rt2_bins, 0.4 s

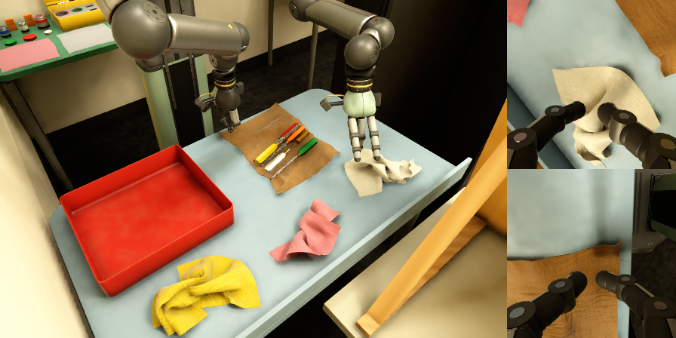R 229 3 50, -3 0 -100, -100 -1 3, 7, tips 0 -13 145, 23 102 129, 0 11 147, -23 100 131. L 566 189 108, 25 -9 -96, -78 57 -26, 10, tips 0 15 145, 23 -102 129, 0 -13 146, -23 -102 129. Base. Camera 974 -440 714, -58 41 -70, 60 80 -2

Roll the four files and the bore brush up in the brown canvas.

0 128 128 128 128 128 128 240 128 128 128 128 128 128 128 128 128 128 128 128 115 118 117 117 138 173 234 128 128 128 128 128 128 128 128 128 128 128 128 128 128 128
